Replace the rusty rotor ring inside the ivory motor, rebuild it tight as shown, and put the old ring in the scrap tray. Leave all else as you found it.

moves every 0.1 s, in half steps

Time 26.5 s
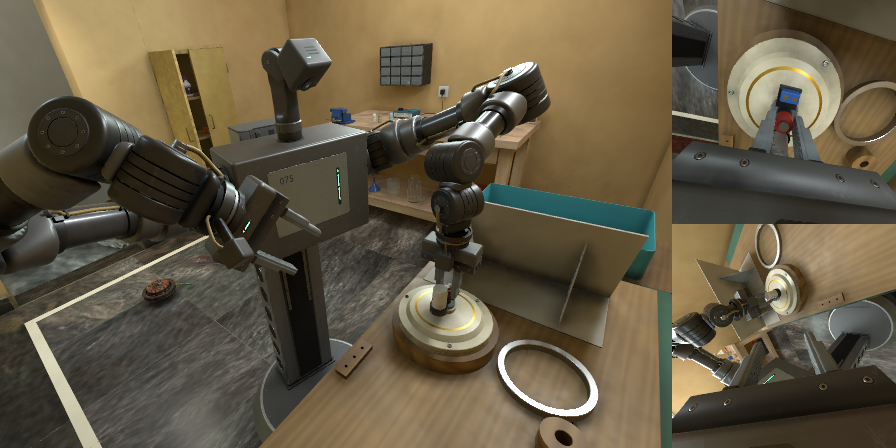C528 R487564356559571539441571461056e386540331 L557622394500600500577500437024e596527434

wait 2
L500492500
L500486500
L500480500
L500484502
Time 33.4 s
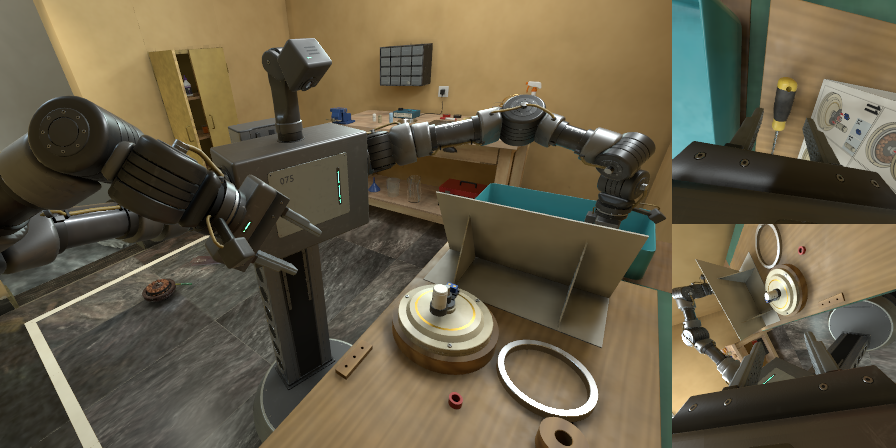C528 R487564356559571539441571461056e386540331 L668634433500600500433500426056e621549471

L500500500500500500500
R498500500 L500500498
hold
hold
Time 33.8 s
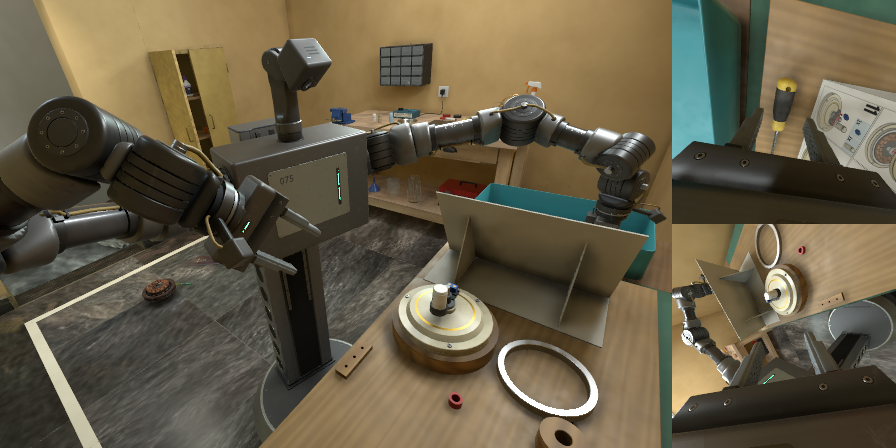C528 R487564356559571539441571461056e386540331 L668634433500600500433500426056e621549471

R500500502 L497528503500498500500e506526510
L496554507500496500500
R502500500 L498568510500494500500
L501560504
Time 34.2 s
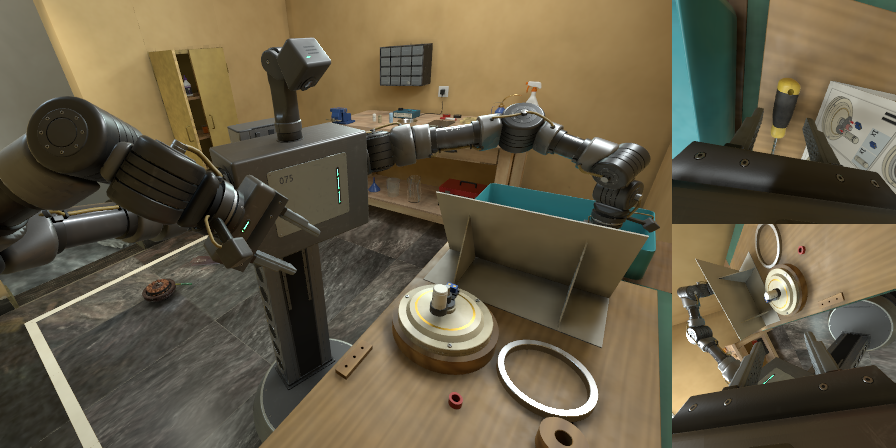C528 R487564357559571539441571461056e386540331 L667643434500600500434500424056e622555472

L500550502
L498538500e502534498
L498524500
hold
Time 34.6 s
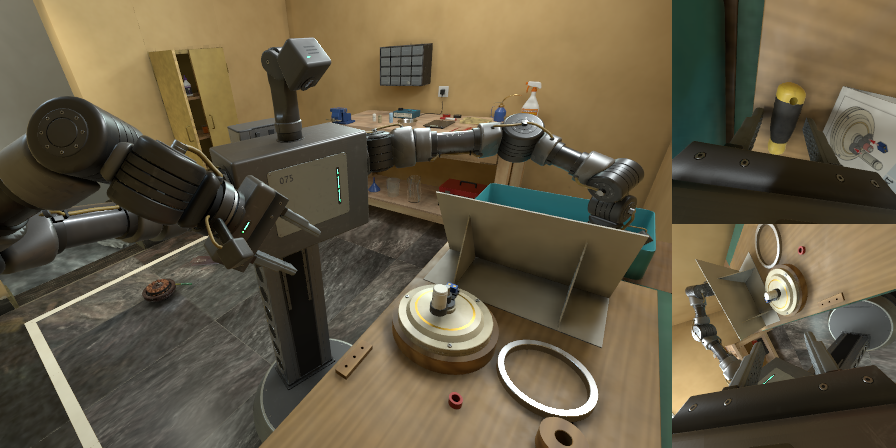C528 R487564356559571539441571461056e386540331 L667651434500600500435500424056e623561472

hold
hold
L498498500500500500460
L500498500500500500460
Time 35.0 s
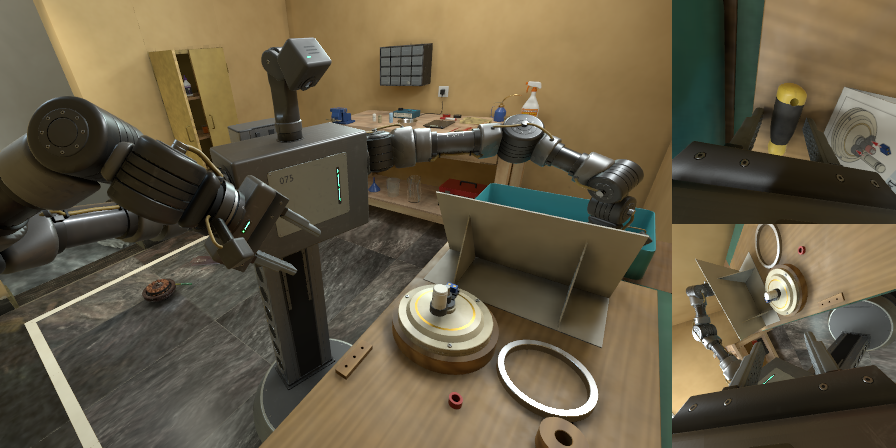C528 R487564356559571539441571461056e386540331 L667651434500600500435500424052e623561472

L500500500500500500460
L500500500500500500460
L500500500500500500467
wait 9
L498500500
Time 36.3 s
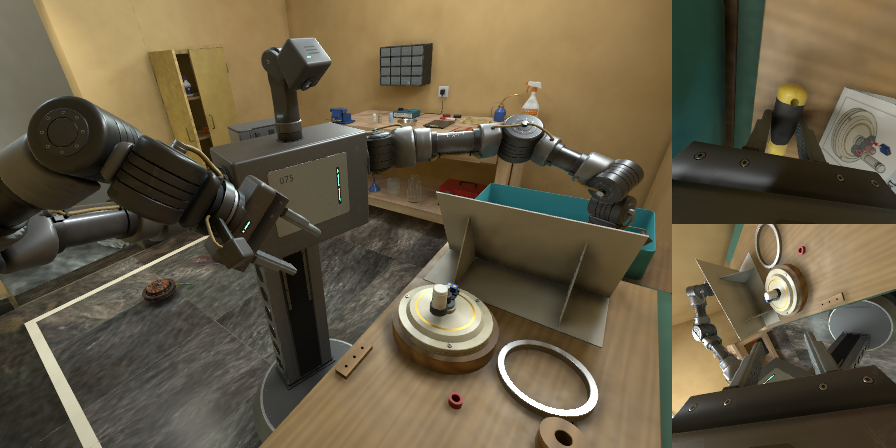C528 R487564356559571539441571461056e386540331 L667651434500600500435500424033e623561472

hold
hold
L500500498
hold
hold
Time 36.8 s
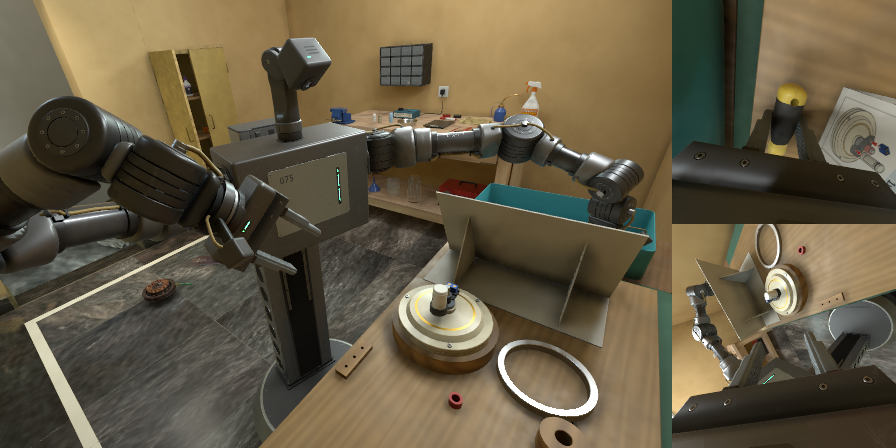C528 R487564356559571539441571461056e386540331 L667651434500600500435500424033e623561472

L498484502
L497464503
L497438503
L495424505
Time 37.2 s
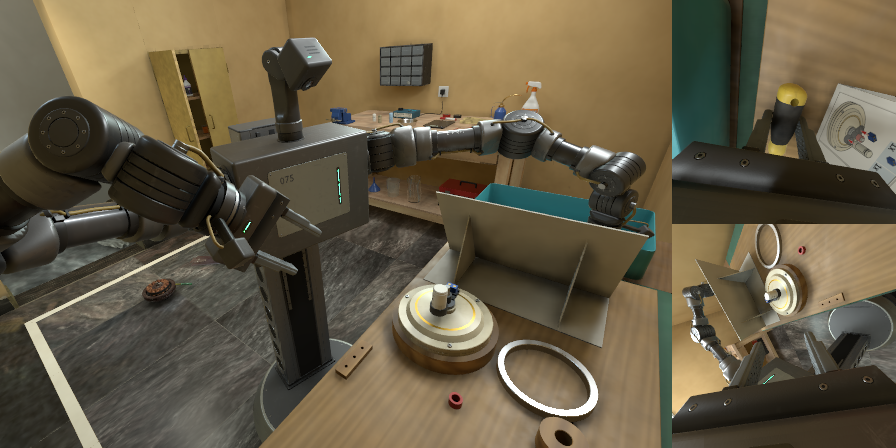C528 R487564356559571539441571461056e386540331 L667645434500600500435500424033e623557474

L493428505
L495444505
L498470502
L500488500
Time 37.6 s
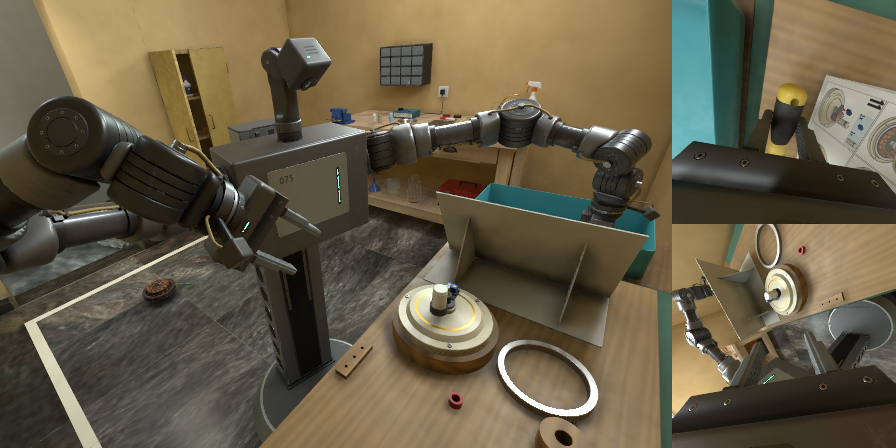C528 R487564356559571539441571461056e386540331 L666634435500600500435500424033e622551476

hold
hold
hold
L493456503
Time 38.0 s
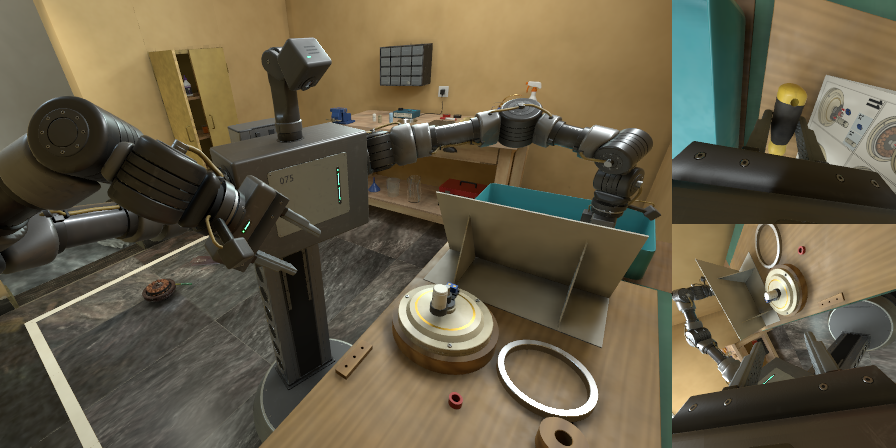C528 R487564356559571539441571461056e386540331 L666633435500600500435500424033e622551476

L487412505e489444512
L472374504e480412518
L457364501e472402514
L438364492e465396519
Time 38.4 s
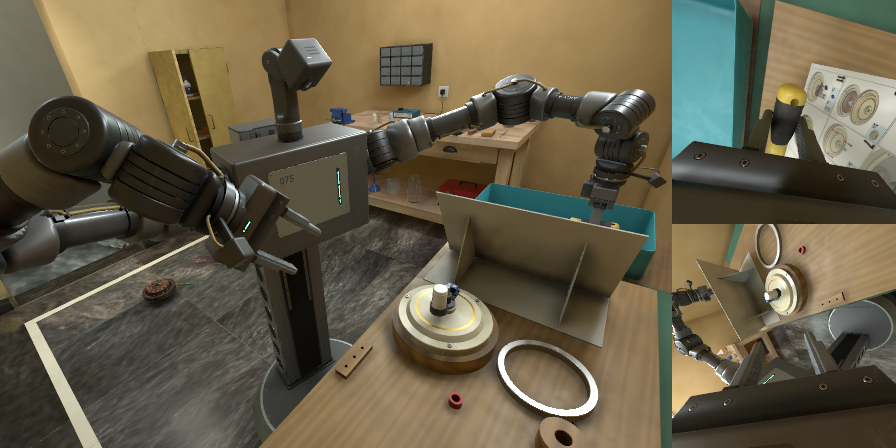C528 R487564357559571539441571461056e386540331 L660609435501600499435500424033e619537479

L421374487e459398518
L410382482e451400516
L402386480e446404511
L394394472e443410506
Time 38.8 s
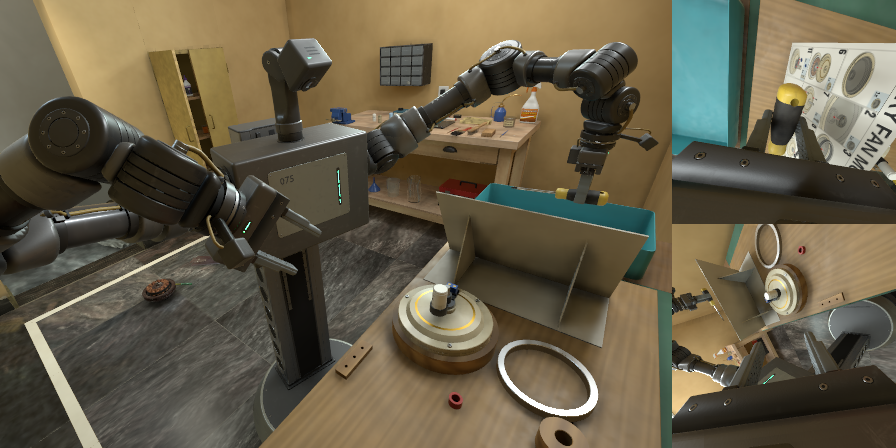C528 R487564356559571539441571461056e386540331 L643586432501600499435500424033e610517483

L385406464e445420498
L377428452501500504500e444430492
L371448443499502506500e452444485
L366472431495506513500e473470484
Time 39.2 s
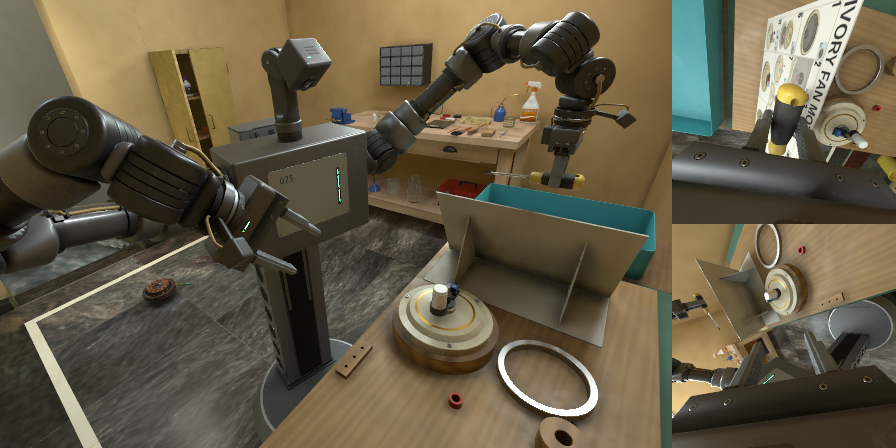C528 R487564356559571539441571461056e386540331 L619573422499600499435499424033e599503483

L363488424489508520500e493494484
L362498422486510526500e506510481
L360500422484510525500e513520476
L360504420484510525500e521528468
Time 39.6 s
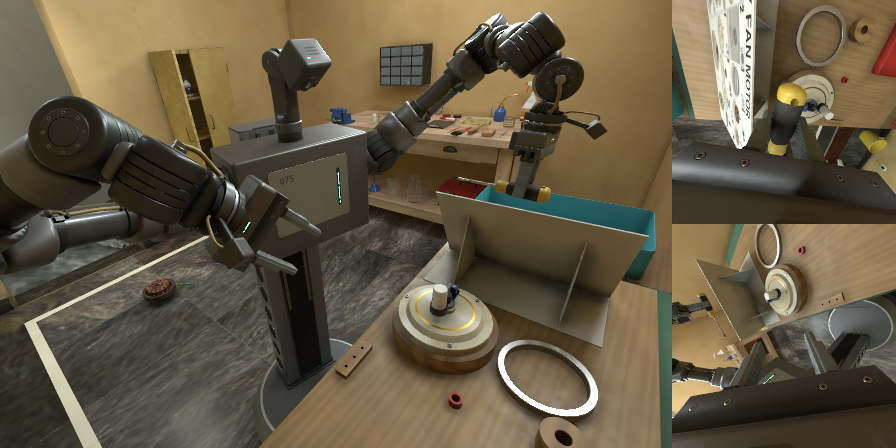C528 R487564357559571539441571461056e386540331 L592573408485598491431483429033e599504479

L361506418484510525500
L363508418484510525500
L363510418482510525500
L363514416482510525500
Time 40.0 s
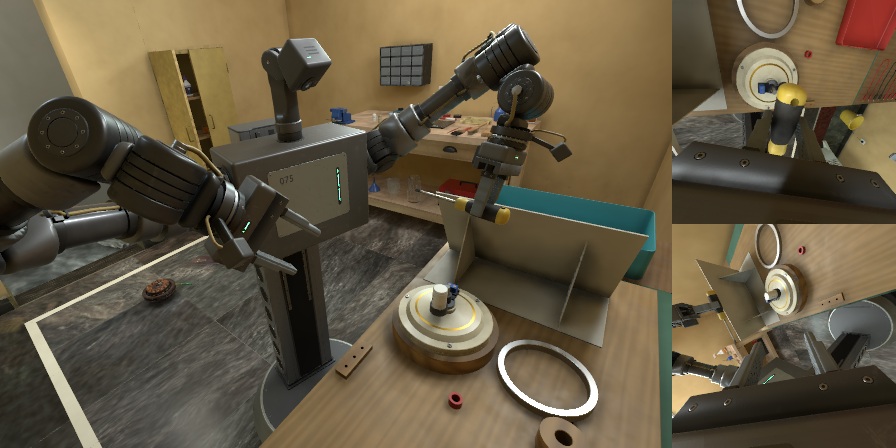C528 R487564356559571539441571461056e386540331 L565574392470594483431466436033e602509469

L365516417483510523500e502532427
L363518416483510523500e494530419
L363516418483510523500e490534416
L363516416480510524500e486540409
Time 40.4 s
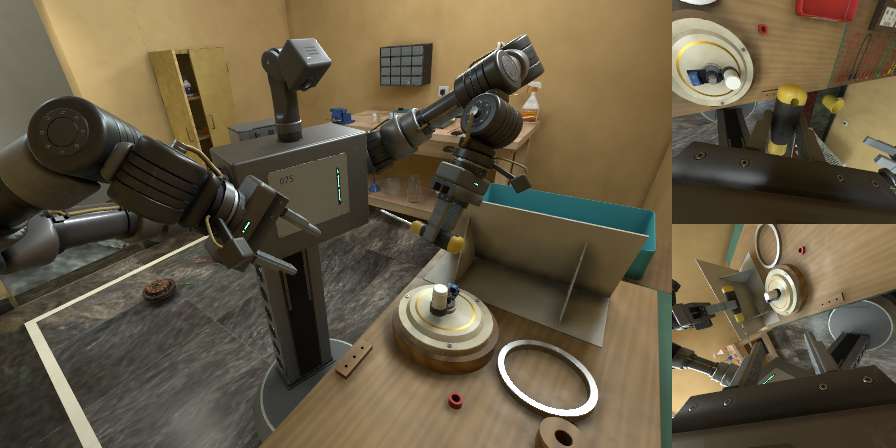C528 R487564356559571539441571461056e386540331 L539578377456586476433450446033e601515454

L365516417480508524500e478542405
L367516417480508524500e470542405
L368514419481508522500
L385512429484506519500
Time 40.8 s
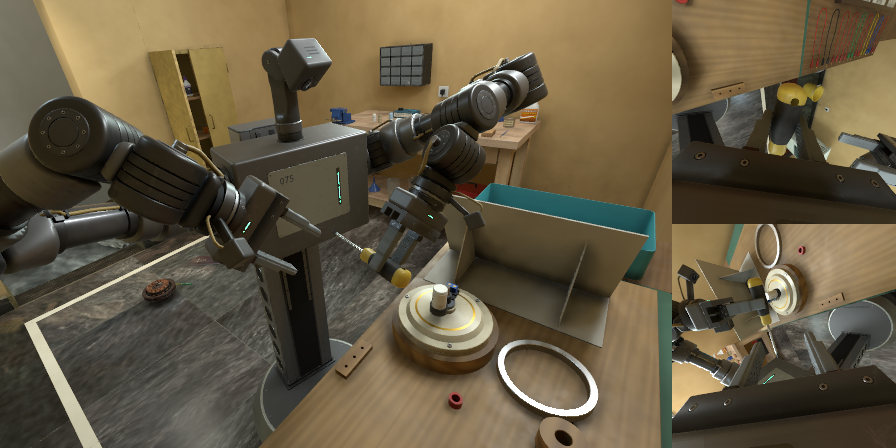C528 R487564356559571539441571461056e386540331 L514581361443576469438435456033e595522435

L410508445486504515500
L449504470492502510500
L480500489
hold
